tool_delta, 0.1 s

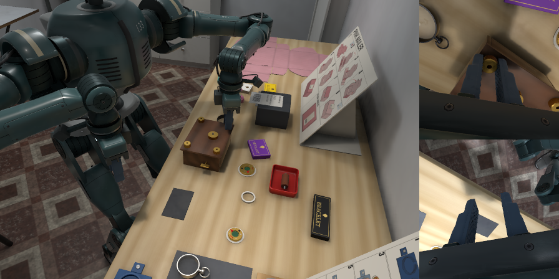R -209 513 506, 0 100 0, -52 0 86, 31. L 66 565 770, 0 100 0, 9 0 -100, 18. Base. Camera 646, 1 63 77, 100 -2 0

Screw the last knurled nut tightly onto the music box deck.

R500500500 L501501500499500562491 B500500500
